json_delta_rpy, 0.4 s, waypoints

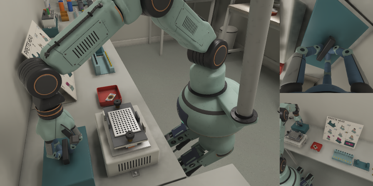R 504 294 95, 1 0 -100, 99 17 1, 9, tips 0 -17 145, 5 9 142, -5 9 141. Base. Camera 343 715 587, -12 -80 -59, -99 15 0

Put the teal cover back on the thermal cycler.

{"arm": {"position": {"x": -41.5, "y": -19.4, "z": 121.1}, "grip": 0.23, "thumb": {"thumb_x": 0.0, "thumb_y": 34.1, "thumb_z": -24.3}, "index": {"index_x": -29.5, "index_y": -23.4, "index_z": -32.4}, "middle": {"middle_x": 28.8, "middle_y": -22.3, "middle_z": -31.1}}, "base": {"forward": -0.1, "left": 0.0, "turn_left": 0.0}}
